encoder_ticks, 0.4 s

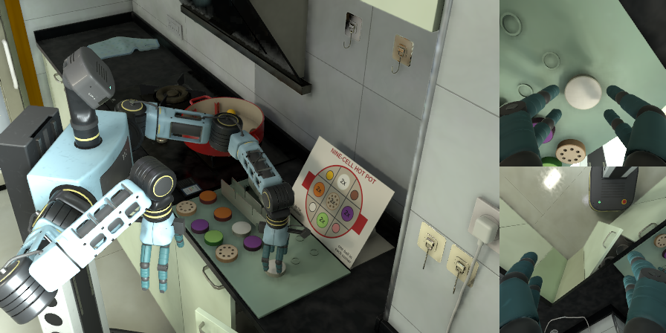R joints 147 74 -109 121 -58 112 141, 329 -293 338, 0 0 -100, 0 100 0, 112, tips 19 -66 131, 19 66 131, -19 66 131, -19 -66 131. L joints 80 17 -90 74 82 -85 143, 526 50 53, -1 0 -100, -7 -100 0, 59, tips 19 38 131, 19 -38 131, -19 -37 131, -19 38 131. Torso joints 685. Base. Camera 665 -1138 1213, -14 80 -58, 98 17 0
3715,2890,809,3429,1393,3321,3655,112,19,-66,131,19,66,131,-19,66,131,-19,-66,131,2961,2242,1027,2887,2980,1080,3678,59,19,38,131,19,-38,131,-19,-37,131,-19,38,131,685,0,0,2048

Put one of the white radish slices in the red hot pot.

3715,2890,809,3428,1393,3321,3654,112,19,-66,131,19,66,131,-19,66,131,-19,-66,131,2957,2240,1026,2883,2975,1088,3675,59,19,38,131,19,-38,131,-19,-38,131,-19,38,131,685,0,0,2048
